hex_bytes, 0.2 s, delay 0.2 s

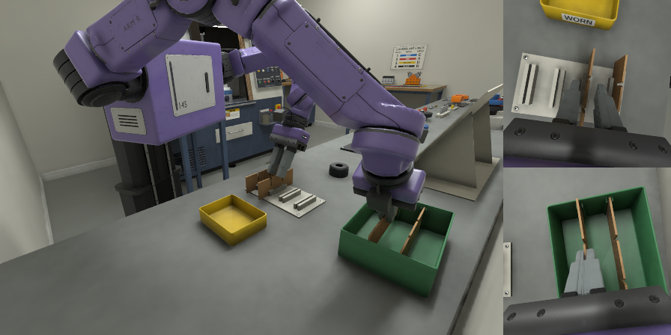R 252 270 402, 35 85 38, 73 0 -68, 2. L 60 269 614, -37 87 -32, -65 0 76, 24. Base. Camera 1196, -1 38 92, 100 3 0

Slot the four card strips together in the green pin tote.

7E1802836800800800FFE7E780282E800800800BEA800800800
